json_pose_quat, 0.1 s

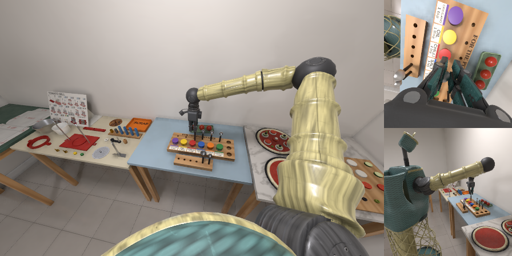R 704 -302 182, -1 1 -100, 82 -58 -1, 13. Base. Head -24 41. Camera 127 -35 741, 69 -31 -66, -41 -91 0
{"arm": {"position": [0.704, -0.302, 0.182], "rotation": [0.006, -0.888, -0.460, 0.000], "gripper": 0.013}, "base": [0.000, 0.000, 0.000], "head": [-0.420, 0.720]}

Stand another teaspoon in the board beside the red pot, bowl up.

{"arm": {"position": [0.748, -0.319, 0.173], "rotation": [0.003, -0.886, -0.464, -0.002], "gripper": 0.007}, "head": [-0.419, 0.720]}
